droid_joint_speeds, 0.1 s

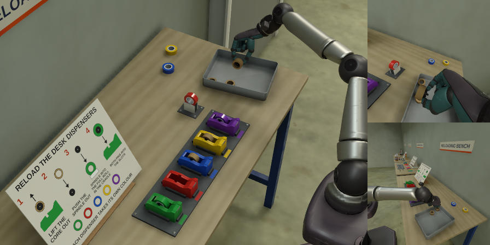R joints 66 59 62 46 -13 71 -26, 609 -326 134, -2 40 -92, 100 4 -1, 10, tips 15 29 124, 15 64 125, 7 44 67, -10 41 60, -21 41 54. Torso joints 566. Base. Camera -3 1179 1440, 35 -61 -72, -87 -50 0

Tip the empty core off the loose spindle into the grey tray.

[0.19, 0.07, -0.15, 0.28, -0.12, -0.47, -0.21, 1.00, 0.000, 0.000, 0.000, 0.000, 0.000, 0.000, 0.000, 0.000, 0.000, 0.000, 0.000, 0.000, 0.000, 0.000, 0.000, 0.000, 0.000, 0.000, 0.00]
